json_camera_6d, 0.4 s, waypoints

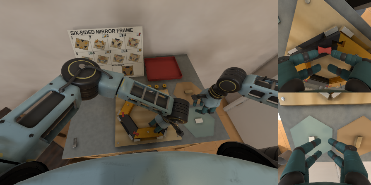R 311 75 551, 0 53 85, -9 -84 53, 16, tips 19 -16 131, 19 16 131, -19 16 131, -19 -16 131. L 105 151 556, -11 41 91, -79 52 -33, 24, tips 19 20 109, 19 -20 109, -19 -15 106, -19 15 107. Base. Head -5 58. Camera 587, 0 -53 -85
{"right": {"position": [0.311, 0.075, 0.551], "rotation": [-0.995, 0.080, -0.050, -0.095, -0.845, 0.526], "gripper": 0.016, "thumb": [0.019, -0.016, 0.131], "index": [0.019, 0.016, 0.131], "middle": [-0.019, 0.016, 0.131], "ring": [-0.019, -0.016, 0.131]}, "left": {"position": [0.105, 0.151, 0.556], "rotation": [0.605, 0.751, -0.265, -0.789, 0.521, -0.326], "gripper": 0.024, "thumb": [0.019, 0.020, 0.109], "index": [0.019, -0.020, 0.109], "middle": [-0.019, -0.015, 0.106], "ring": [-0.019, 0.015, 0.107]}, "base": [0.000, 0.000, 0.000], "head": [-0.088, 1.012]}

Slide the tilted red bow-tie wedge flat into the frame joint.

{"right": {"position": [0.311, 0.075, 0.551], "rotation": [-0.995, 0.080, -0.050, -0.095, -0.845, 0.526], "gripper": 0.016, "thumb": [0.019, -0.016, 0.131], "index": [0.019, 0.016, 0.132], "middle": [-0.019, 0.016, 0.131], "ring": [-0.019, -0.016, 0.131]}, "left": {"position": [0.105, 0.152, 0.558], "rotation": [0.606, 0.750, -0.265, -0.789, 0.522, -0.325], "gripper": 0.020, "thumb": [0.019, 0.019, 0.108], "index": [0.019, -0.019, 0.109], "middle": [-0.019, -0.015, 0.107], "ring": [-0.019, 0.014, 0.106]}, "base": [0.000, 0.000, 0.000], "head": [-0.088, 1.012]}
